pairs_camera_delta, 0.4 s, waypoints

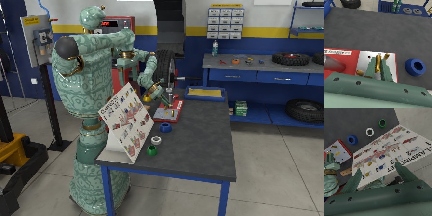R -169 -138 1230, 0 91 41, -48 36 -80, 95. L 36 -27 1566, 70 70 15, -30 48 -82, 15. Base. Camera 723, -1 -91 -41

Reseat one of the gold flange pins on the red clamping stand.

R: position x=+0 y=+0 z=+0 | L: position x=-3 y=-1 z=-1 rotation rx=+11.5 ry=+11.5 rz=+2.4 grip=-15
